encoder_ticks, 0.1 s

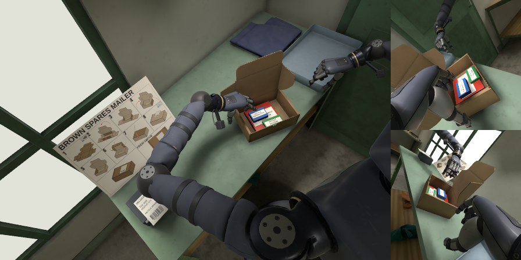R joints 63 78 -86 92 154 -50 -93, 479 -316 909, 13 40 -91, 34 84 42, 41, tips 15 8 124, 15 85 125, 6 43 74, -10 40 66, -22 39 59. L joints 75 38 -88 91 122 -49 -61, 504 27 922, -2 -26 -97, 8 96 -26, 80, tips 15 10 123, 18 -102 125, 4 -68 116, -13 -76 119, -26 -87 109. Torso joints 694. Camera 69 321 1712, 51 -11 -86, -43 -89 -14
2770,2937,1075,3099,3799,1485,987,41,15,8,124,15,85,125,6,43,74,-10,40,66,-22,39,59,2901,2480,1050,3084,3435,1495,1353,80,15,10,123,18,-102,125,4,-68,116,-13,-76,119,-26,-87,109,694

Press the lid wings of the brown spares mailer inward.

2770,2937,1075,3099,3799,1485,987,41,15,9,124,16,85,125,6,43,74,-10,40,66,-22,39,59,2901,2480,1050,3084,3435,1495,1353,70,15,12,123,15,-105,124,6,-43,76,-10,-40,70,-21,-38,70,694
